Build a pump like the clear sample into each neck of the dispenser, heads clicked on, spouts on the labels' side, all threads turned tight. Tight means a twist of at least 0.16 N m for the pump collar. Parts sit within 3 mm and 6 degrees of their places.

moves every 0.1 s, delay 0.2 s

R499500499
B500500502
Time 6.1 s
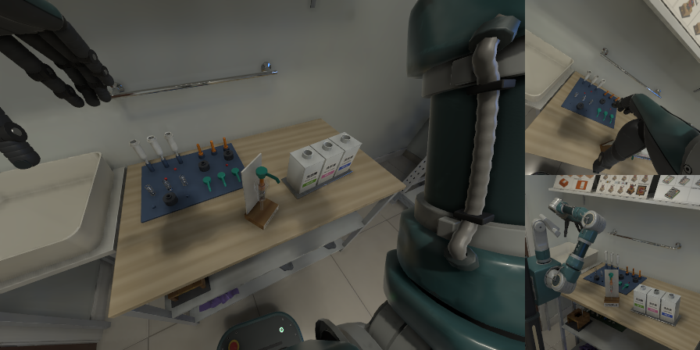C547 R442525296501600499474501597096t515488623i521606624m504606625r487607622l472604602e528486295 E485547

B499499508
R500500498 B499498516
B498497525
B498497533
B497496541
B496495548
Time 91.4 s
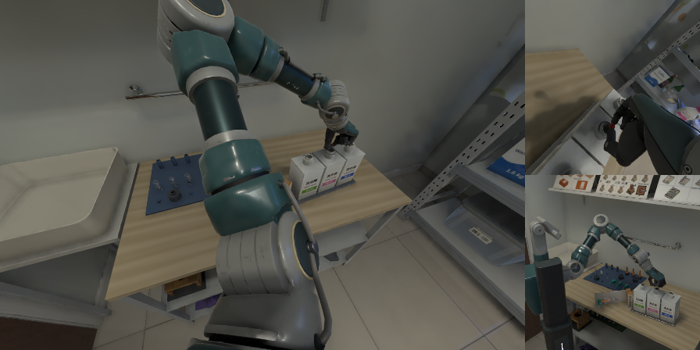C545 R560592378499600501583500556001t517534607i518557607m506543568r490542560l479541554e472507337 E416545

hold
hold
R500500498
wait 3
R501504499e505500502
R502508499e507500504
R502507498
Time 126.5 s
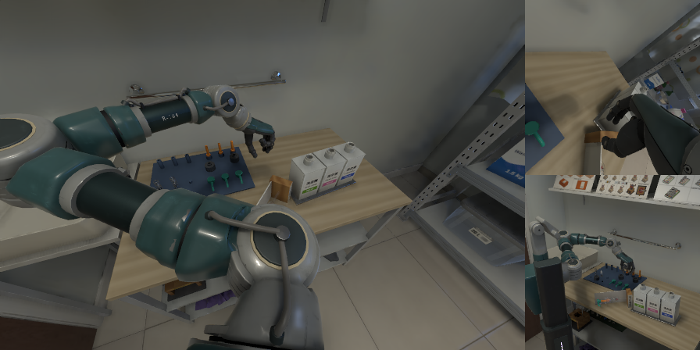C545 R486593372509599492579498561029t515524625i524569625m507569625r490540566l479539560e418540292 E416545

R434518502502498503500e494522474
R434518502502498503500e496522478
R434518501502498503500e497521481
R435519501502498503500e498519487
R435520501502498503500e499515492
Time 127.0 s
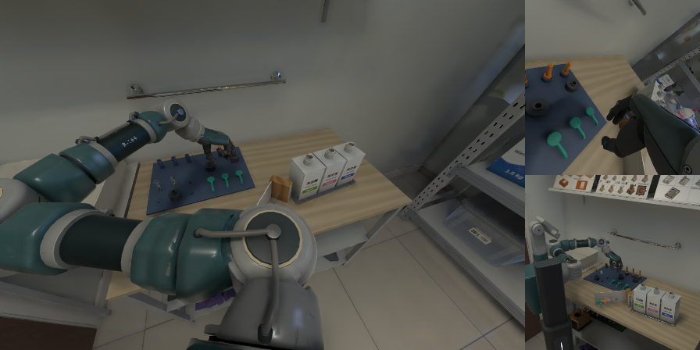C545 R455602374506600496577498563029t515524625i524569625m507569625r490540566l479539560e415553278 E416545

R435521502501498503500e501517498
R435518502502498503500e500515503
R439519502502498503500e501514507
R444520501502498503500e501515511
R460518501e502512510
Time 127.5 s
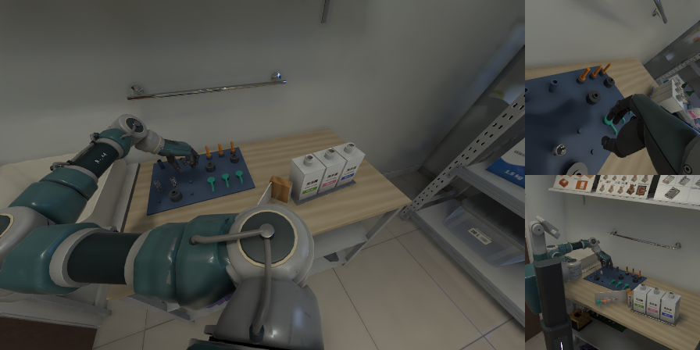C545 R418613375502600499575499566029t515524625i524569625m507569625r490540566l479539560e415561276 E416545

R476519500e502511509
R491511500
hold
R501499499
R501499499500499501500
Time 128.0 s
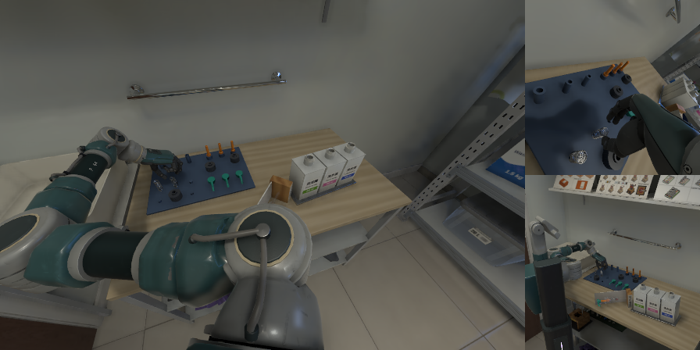C545 R408620376501600500575500566029t515524625i524569625m507569625r490540566l479539560e416565279 E416545

hold
hold
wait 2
R501498499
hold
R501498499
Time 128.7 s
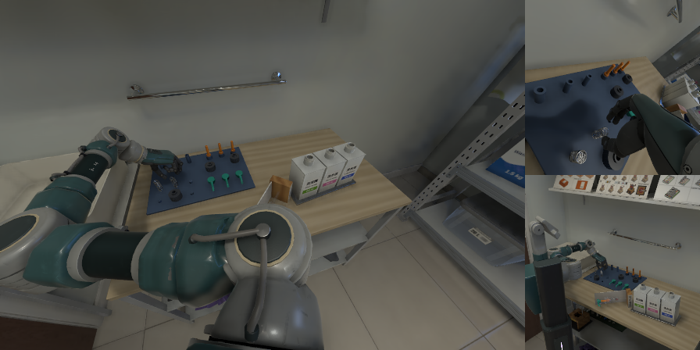C545 R408620376500600500574500567029t515524625i524569625m507569625r490540566l479539560e416565278 E416545

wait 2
R500507498t500507499i500495500m500496500
R499515498
R500518498t500506500i500495500m500496500
R501514499t500503500i500495500m500496500
R501507499t500503500i500495500m500496500
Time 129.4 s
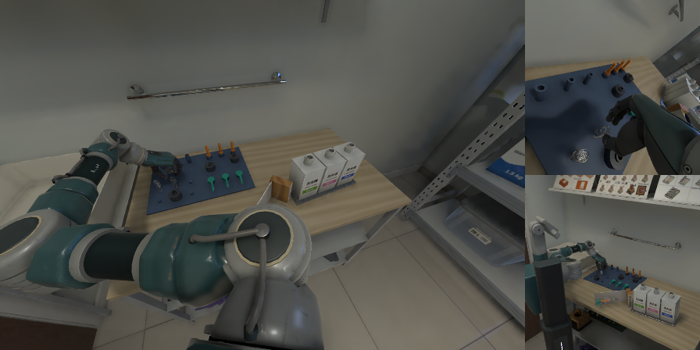C545 R408624376500600500574500567020t515530624i524564625m507566625r490540566l479539560e416568279 E416545

R501502499t500504500i500495500m500496500
Rt500499500i500495500m500496500
Rt500502500i500499500m499500500
Rt501507498i499498499m499499499r500500499l500501499
Rt501511497i499498499m500498499r500500497l501500497
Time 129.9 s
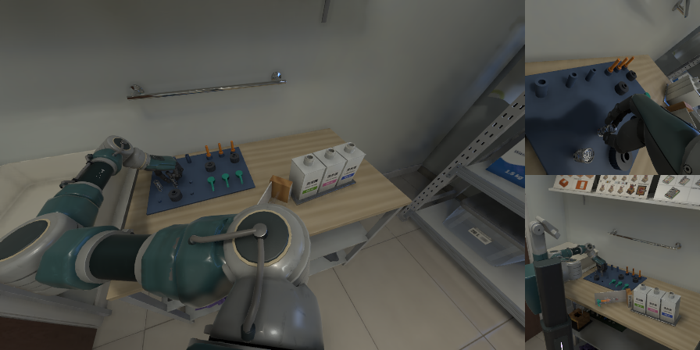C545 R408626376500600500574500567013t515531625i524558626m507561625r490540566l479539560e416569279 E416545

Rt501508498l501500497
Rt500506499i499496499m500497499r500500497l501500497
R502498499m500496499r500500497l500500498
R508489499l500500498
R517479499m500497499r500501498l500501498
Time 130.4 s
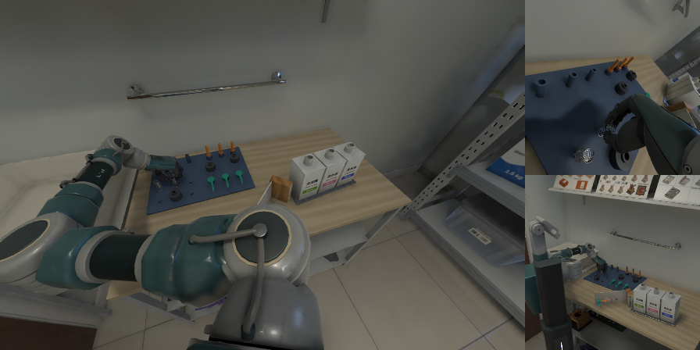C545 R408627376500600500574500567012t515533625i524559626m506561625r490540562l479539556e416569279 E416545

R534474500e498486492
R550475501e498484492
R560475501t501507498r500501499l500501499e498481496
R562475500t501508498e499483500
R563475500t501509497i500496498m500496498r500501498l500501498e499481503
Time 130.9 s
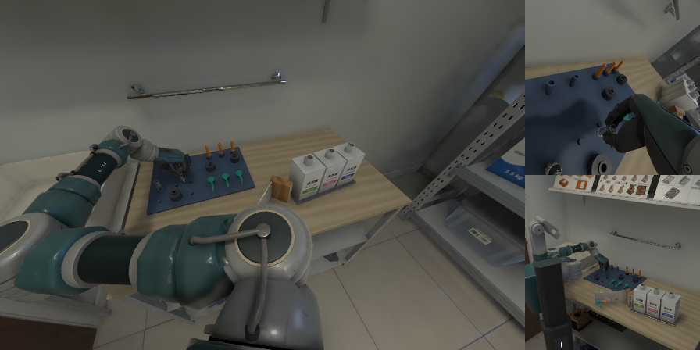C545 R427615376499600500574501567012t515533625i523558626m506561625r490541559l479541554e415561275 E416545

R563475501e500481511
R563476501r500501498e501477515
R563474501l500500499
R563476500r499501499
R563475501e507473529
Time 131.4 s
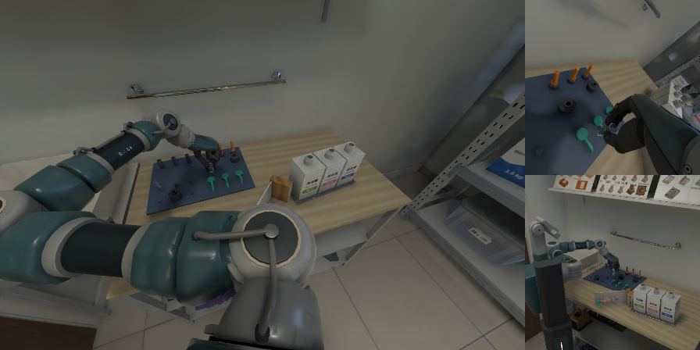C545 R459602376499600500574501567011t515534624i524558625m507561625r490542557l478541552e416548280 E416545

R564476501e510469533
R564477500e514467536
R564478500e518468538
R564478500e523467540
R565479501
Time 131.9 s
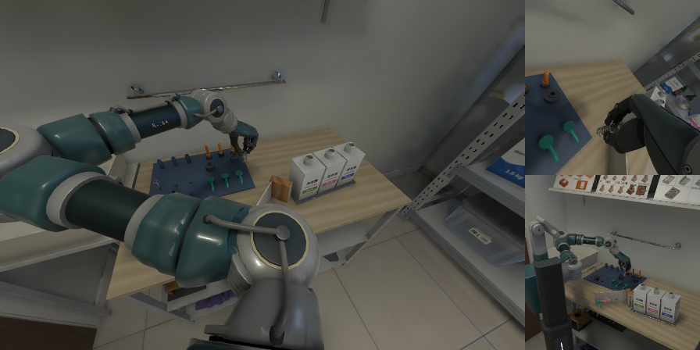C545 R488592377500600499574501567011t515534624i524558625m507561625r489543556l478541551e422532297 E416545

R565480501
R565481500
R566482500e543472540
R566485500
R566489500501500500500
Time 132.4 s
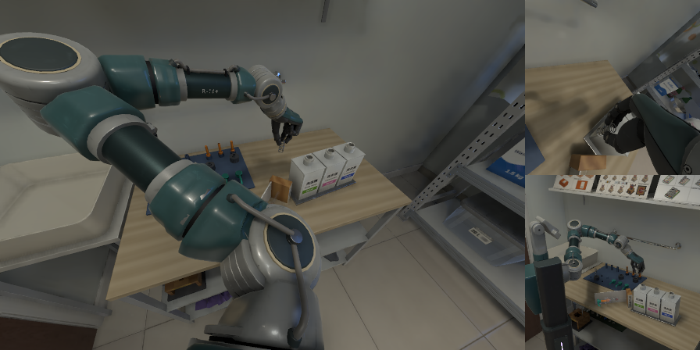C545 R525580377500600499574501567011t515534624i524558625m507561625r489543556l478541551e440515318 E416545

R563493500
R558498500
R546504500
R532508499
R516505499e516500508
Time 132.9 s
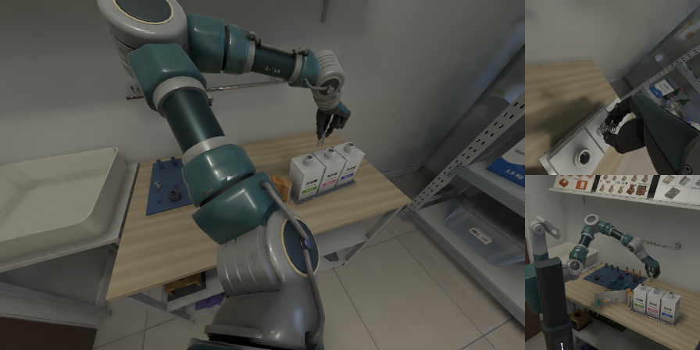C545 R553578378499600500574501567011t515534624i524558625m507561625r489543556l478541551e464510335 E416545

R505501499
hold
hold
hold
hold
